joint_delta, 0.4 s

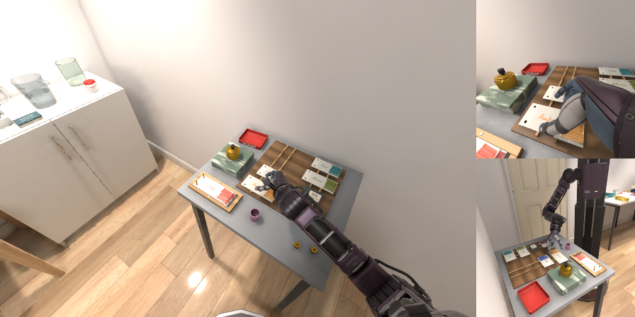R joints 8 34 -25 112 0 -57 102, 523 -171 834, 51 50 -70, 70 -71 0, 37, tips 13 5 105, 13 73 106, 5 36 63, -9 34 56, -18 33 50. Torso joints 666. Base. Head -10 47. Camera 129 -16 1387, 68 -12 -73, -17 -99 0

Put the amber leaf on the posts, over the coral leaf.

R492487498474483526502500t500500500i500500500m500500499r500500499l500500500 B500500500
